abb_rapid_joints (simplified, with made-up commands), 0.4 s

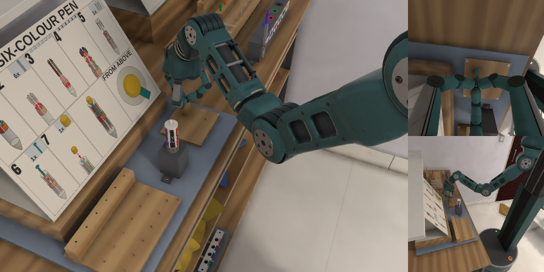R joints 29 31 82 7 -74 171, 546 -249 66, 0 0 -100, -94 33 0, 8, tips 0 -12 137, 11 7 137, -11 6 137. Torso joints 647. Base. Camera 146 419 760, 32 -61 -73, -89 -46 0
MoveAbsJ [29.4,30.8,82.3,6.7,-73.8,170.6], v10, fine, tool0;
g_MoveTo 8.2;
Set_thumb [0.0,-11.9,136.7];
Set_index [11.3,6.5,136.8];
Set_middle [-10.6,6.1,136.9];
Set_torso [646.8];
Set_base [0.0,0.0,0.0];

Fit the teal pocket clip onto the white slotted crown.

MoveAbsJ [29.4,30.8,82.0,6.8,-73.5,170.5], v10, fine, tool0;
g_MoveTo 0.0;
Set_thumb [0.0,-9.8,134.0];
Set_index [7.3,3.5,133.1];
Set_middle [-6.6,3.1,133.2];
